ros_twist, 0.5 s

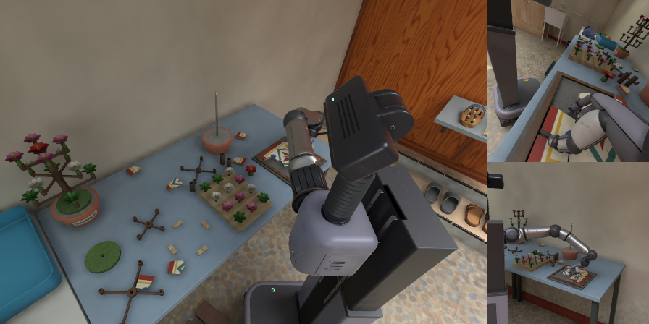R -61 -543 35, -29 29 -91, 86 50 -11, 27, tips 13 11 105, 13 65 106, 6 38 53, -8 36 47. Base. Camera 297 350 867, -4 -72 -69, -100 0 5

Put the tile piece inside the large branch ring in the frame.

twist: {linear: {x: 0.066, y: 0.062, z: 0.115}, angular: {x: -0.04, y: -0.05, z: 0.12}}
gripper: {position: 0.032}
thumb: {thumb_x: 0.000, thumb_y: -0.007, thumb_z: 0.000}
index: {index_x: 0.000, index_y: 0.011, index_z: 0.000}
middle: {middle_x: 0.000, middle_y: -0.004, middle_z: 0.015}
ring: {ring_x: 0.000, ring_y: -0.002, ring_z: 0.011}
cmd_vel: {linear: {x: 0.000, y: 0.000}, angular: {z: 0.000}}
